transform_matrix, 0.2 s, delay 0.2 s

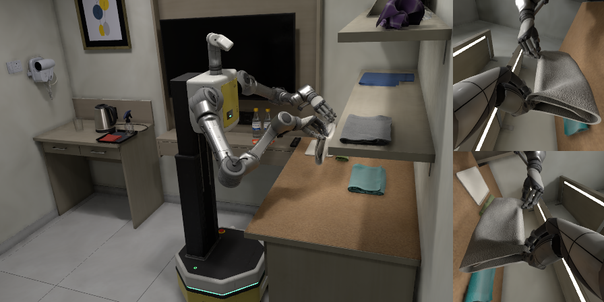R 595 -54 248, 73 16 -66, 16 91 39, 3, tips 18 44 133, 26 67 136, 6 60 135, -11 56 131. L 596 183 258, 73 -16 -66, -15 91 -39, 0, tips 18 -46 134, 24 -65 136, 7 -60 137, -11 -54 131. Base. Camera 872 -1828 887, -37 86 -36, 93 37 -7
right matrix: -0.664 0.156 0.731 0.595 0.386 0.909 0.156 -0.054 -0.640 0.386 -0.664 0.248; gripper: 0.003; thumb: 0.018 0.044 0.133; index: 0.026 0.067 0.136; middle: 0.006 0.060 0.135; ring: -0.011 0.056 0.131
left matrix: -0.666 -0.151 0.730 0.596 -0.382 0.910 -0.161 0.183 -0.640 -0.386 -0.664 0.258; gripper: 0.000; thumb: 0.018 -0.046 0.134; index: 0.024 -0.065 0.136; middle: 0.007 -0.060 0.137; ring: -0.011 -0.054 0.131
base: 0.000 0.000 0.000

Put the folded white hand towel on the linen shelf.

right matrix: -0.665 0.157 0.730 0.594 0.386 0.909 0.156 -0.055 -0.640 0.385 -0.665 0.249; gripper: 0.000; thumb: 0.021 0.074 0.119; index: 0.023 0.047 0.129; middle: 0.006 0.051 0.131
left matrix: -0.666 -0.150 0.730 0.596 -0.382 0.910 -0.161 0.183 -0.641 -0.386 -0.664 0.259; gripper: 0.001; thumb: 0.021 -0.076 0.119; index: 0.022 -0.046 0.128; middle: 0.006 -0.047 0.130
